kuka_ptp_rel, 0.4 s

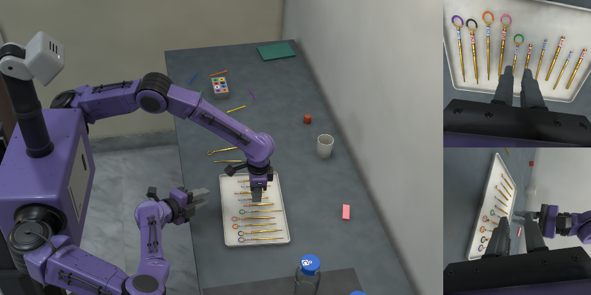R joints 88 32 68 127 -20 60 -18, 456 74 137, 68 64 -35, 15 34 93, 25. L joints 119 -13 2 62 23 -66 28, 620 128 78, 0 0 -100, -1 100 0, 17. Torso joints 723. Camera 491 -1011 1364, 1 73 -69, 100 -2 0

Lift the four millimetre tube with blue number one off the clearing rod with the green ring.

R: PTP_REL {A1 -15.24, A2 -4.46, A3 2.03, A4 -9.50, A5 -27.99, A6 8.63, A7 10.21}
L: PTP_REL {A1 -3.38, A2 -0.27, A3 -0.52, A4 -2.47, A5 -0.31, A6 0.67, A7 0.07}
SET_torso({t1 1.3})
